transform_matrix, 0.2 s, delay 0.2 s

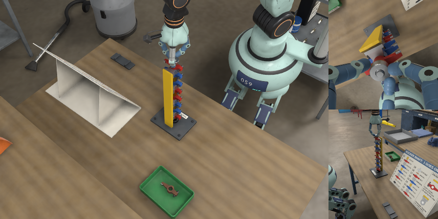R 382 -200 371, 0 0 -100, -92 -40 0, 26, tips 0 -30 146, 15 8 142, -6 15 141. Base. Camera 1076 217 1171, -49 -33 -80, -53 85 -2
matrix: 0.399 -0.917 -0.002 0.382 -0.917 -0.399 -0.001 -0.200 0.000 0.002 -1.000 0.371; gripper: 0.026; thumb: 0.000 -0.030 0.146; index: 0.015 0.008 0.142; middle: -0.006 0.015 0.141
base: 0.000 0.000 0.000

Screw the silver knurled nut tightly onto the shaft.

matrix: 0.402 -0.915 -0.003 0.386 -0.915 -0.402 0.004 -0.197 -0.005 0.001 -1.000 0.369; gripper: 0.081; thumb: 0.000 -0.043 0.146; index: 0.043 0.024 0.146; middle: -0.043 0.025 0.146
